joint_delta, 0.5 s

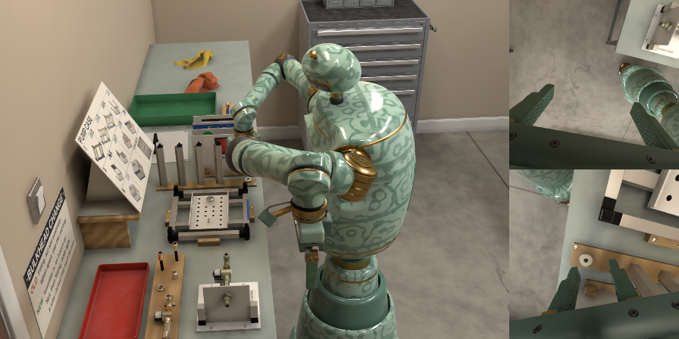R joints 100 77 -110 135 -131 92 -84, 335 -314 85, 1 -1 -100, 90 44 1, 42. L joints 121 11 63 99 13 135 10, 228 578 386, 0 0 -100, 0 -100 0, 110. Torso joints 313. Base. Camera 361 1513 1187, -3 -85 -52, -100 5 -3

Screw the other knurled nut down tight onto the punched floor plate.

R471526476498475456430500 L500500500501500500500500 B500500500
